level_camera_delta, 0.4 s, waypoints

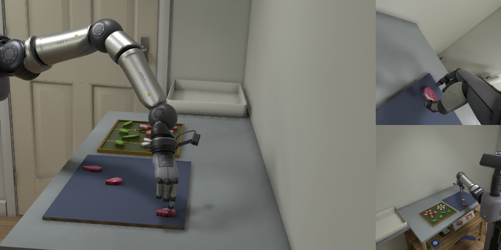R -18 480 928, 0 100 0, 14 0 -99, 23, tips 13 14 104, 13 63 105, 6 36 62, -8 34 55. Base. Camera 520, 2 30 95, 100 -5 0

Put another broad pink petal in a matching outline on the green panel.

R500515500500499500497t500501500i500499500m500500500r500500500 B500500500
